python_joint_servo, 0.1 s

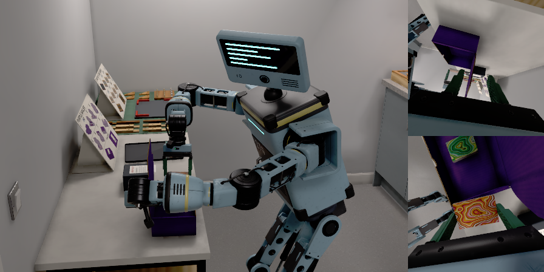R joints 114 43 -97 118 90 -71 3, 436 -120 118, 7 23 -97, 95 -31 0, 89. L joints 104 34 -78 49 131 -90 95, 609 211 185, -16 -76 -63, 98 -18 -2, 52. Torso joints 455. Base. Camera 761 1591 969, -23 -90 -37, -97 25 -1
right.servo_j([1.996, 0.743, -1.688, 2.052, 1.571, -1.242, 0.052])
right.gripper.move(0.089)
left.servo_j([1.821, 0.598, -1.366, 0.860, 2.291, -1.568, 1.666])
left.gripper.move(0.052)
torso.move(0.455)
base.move(0.000, 0.000, 0.000)

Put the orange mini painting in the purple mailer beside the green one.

right.servo_j([1.979, 0.560, -1.675, 1.900, 1.581, -1.233, 0.004])
right.gripper.move(0.080)
left.servo_j([1.821, 0.600, -1.366, 0.864, 2.292, -1.567, 1.668])
